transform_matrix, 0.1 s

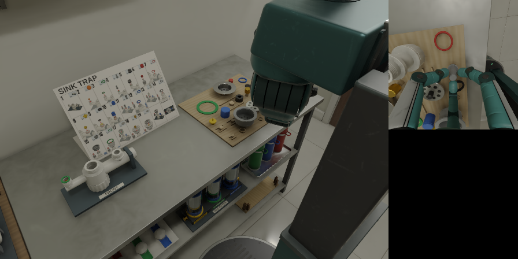R 367 -485 57, 0 0 -100, -81 59 0, 22, tips 0 -19 153, 17 10 152, -17 10 152. Base. Camera -164 406 783, 58 -45 -68, -62 -78 -2
matrix: -0.587 -0.810 -0.002 0.367 -0.810 0.587 0.004 -0.485 -0.002 0.004 -1.000 0.057; gripper: 0.022; thumb: 0.000 -0.019 0.153; index: 0.017 0.010 0.152; middle: -0.017 0.010 0.152
base: 0.000 0.000 0.000

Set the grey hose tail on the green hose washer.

matrix: -0.587 -0.810 -0.001 0.367 -0.810 0.587 0.003 -0.485 -0.002 0.003 -1.000 0.052; index: 0.017 0.009 0.153; middle: -0.017 0.009 0.153
